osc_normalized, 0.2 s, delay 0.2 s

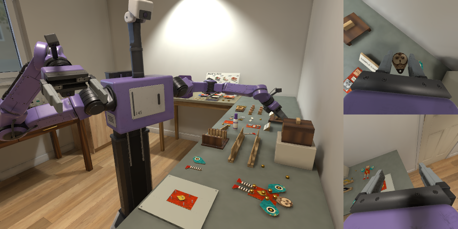R 430 -371 383, 87 11 -48, 13 -99 -1, 94. L 503 679 118, 44 54 -72, 78 -63 0, 43. Base. Camera 897 -481 472, -74 60 -29, 64 77 -4

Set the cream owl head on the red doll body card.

[0.000, 0.000, 0.000, 0.000, 0.000, 0.000, -1.00, 0.029, -0.289, 0.021, 0.005, -0.005, -0.063, 0.20, 0.000, 0.000, 0.000]
